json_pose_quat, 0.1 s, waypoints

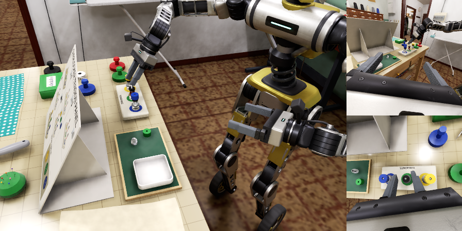R 495 -331 107, 56 -13 -82, -23 -97 -1, 36. L 434 121 181, 27 -96 -7, -96 -25 -14, 110. Base. Camera 973 441 656, -52 -58 -63, -75 66 2
{"right": {"position": [0.495, -0.331, 0.107], "rotation": [0.031, 0.947, -0.114, 0.298], "gripper": 0.036}, "left": {"position": [0.434, 0.121, 0.181], "rotation": [0.373, 0.551, -0.483, 0.569], "gripper": 0.110}, "base": [0.000, 0.000, 0.000]}

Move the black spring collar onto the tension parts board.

{"right": {"position": [0.495, -0.331, 0.102]}, "left": {"position": [0.434, 0.120, 0.181]}}
